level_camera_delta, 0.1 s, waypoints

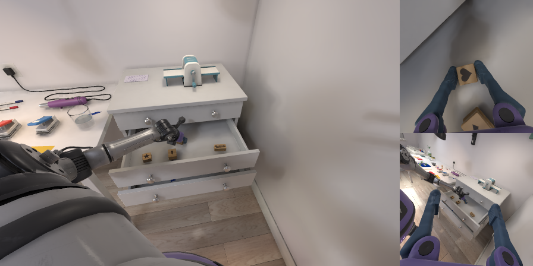R 315 129 182, -78 15 61, 62 4 78, 100. L -101 596 600, 20 80 56, 94 0 -34, 33. Camera 1242, 0 68 74, 100 0 0

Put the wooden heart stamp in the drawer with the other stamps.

L500500500500500500521
